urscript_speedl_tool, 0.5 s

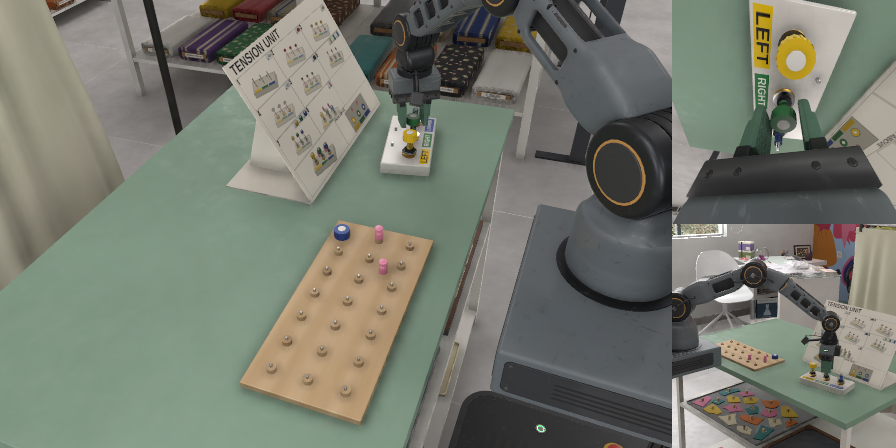R 135 622 1106, 1 100 0, -99 1 -13, 35. Base. Camera 701, -3 63 77, 100 4 0

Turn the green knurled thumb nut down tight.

speedl(in_tool([0.000, 0.000, 0.000, 0.00, 0.00, 0.06]), a=5)
rq_move(195)
set_base([0.000, 0.000, 0.000])
